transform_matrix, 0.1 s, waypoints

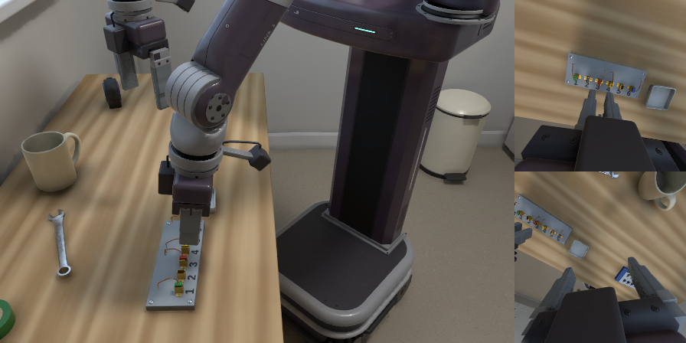R 513 -119 936, 0 0 -100, 0 -100 0, 94. L 596 81 803, 10 -11 -99, -68 -73 1, 17. Camera 852 468 1245, -58 -56 -59, -69 72 0
right matrix: 1.000 0.000 -0.001 0.513 0.000 -1.000 -0.001 -0.119 -0.001 0.001 -1.000 0.936; gripper: 0.094
left matrix: 0.728 -0.678 0.104 0.596 -0.670 -0.735 -0.106 0.081 0.149 0.008 -0.989 0.803; gripper: 0.017

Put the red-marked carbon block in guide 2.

right matrix: 1.000 0.000 -0.001 0.513 0.000 -1.000 0.000 -0.118 -0.001 0.000 -1.000 0.936
left matrix: 0.698 -0.706 0.118 0.609 -0.697 -0.708 -0.117 0.066 0.166 -0.001 -0.986 0.797
